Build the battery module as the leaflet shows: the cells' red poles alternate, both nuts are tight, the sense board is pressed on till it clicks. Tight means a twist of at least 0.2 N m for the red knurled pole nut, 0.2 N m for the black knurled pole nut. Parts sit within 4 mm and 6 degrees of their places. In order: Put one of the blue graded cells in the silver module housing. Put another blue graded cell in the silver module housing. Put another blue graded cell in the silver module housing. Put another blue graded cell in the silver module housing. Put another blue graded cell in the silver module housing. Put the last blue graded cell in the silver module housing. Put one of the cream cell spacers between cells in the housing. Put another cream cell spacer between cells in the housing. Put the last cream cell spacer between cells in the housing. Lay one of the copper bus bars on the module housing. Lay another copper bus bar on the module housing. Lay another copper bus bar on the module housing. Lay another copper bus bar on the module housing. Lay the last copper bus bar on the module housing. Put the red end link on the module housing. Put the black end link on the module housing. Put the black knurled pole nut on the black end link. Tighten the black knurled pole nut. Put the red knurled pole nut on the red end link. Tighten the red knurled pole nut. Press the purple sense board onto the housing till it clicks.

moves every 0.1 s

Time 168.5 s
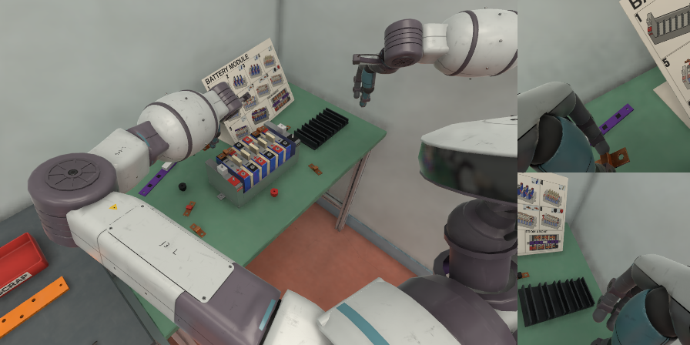C549 R581637444500600500507500600021t521537654i534579655m509579655e693584399 L458674435500600500579500438004t521459653i524424655m509445579e428595316

L551484514500503500500e519488526
L552489515500503500500e521492528
L552496514500504500500e521496527
L546502512
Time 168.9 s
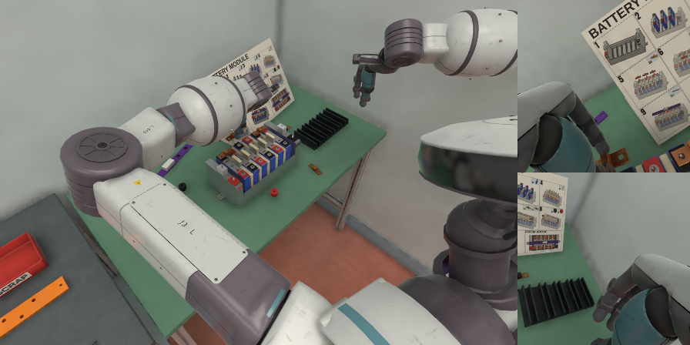C549 R581637444500600500507500600021t521537654i534579655m509579655e693584399 L479670441500600500575500434004t521459653i524424655m509445579e436591327

L530512507500502500500
L513517503
L502513501
L499505500
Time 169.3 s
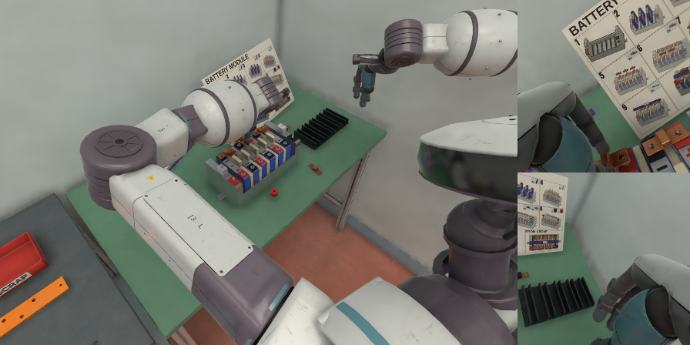C549 R580637445500600500507500600021t521537654i534579655m509579655e693584399 L485676443500600500575500434004t521459653i524424655m509445579e440594332

L499500500
hold
hold
hold
